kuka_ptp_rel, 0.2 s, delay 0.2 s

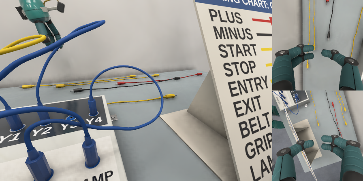R joints 123 68 -67 72 118 -104 38, 550 -209 1148, 0 31 -95, 100 5 1, 17, tips 0 -18 130, 12 17 131, -12 16 130. L joints 97 69 -59 80 92 -83 52, 629 283 955, 22 -16 -96, -92 -35 -15, 17, tips 0 18 130, 12 -16 131, -12 -17 131. Torso joints 416. Base. Head 0 23. Camera 193 0 983, 92 0 -39, 0 -100 0

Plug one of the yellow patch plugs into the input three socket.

R: PTP_REL {A1 -0.02, A2 -0.07, A3 -0.03, A4 -0.15, A5 -0.03, A6 -0.01, A7 -0.09}
R: GRIP(17.2)
L: PTP_REL {A1 0.30, A2 -1.22, A3 -0.93, A4 -1.21, A5 -1.32, A6 -0.49, A7 0.04}
L: GRIP(18.2)
L: SET_thumb({thumb_x 0.0, thumb_y 1.5, thumb_z 0.0})
L: SET_index({index_x 0.0, index_y -1.6, index_z 0.0})
SET_base({forward 0.3, left -0.2, turn_left 0.00})
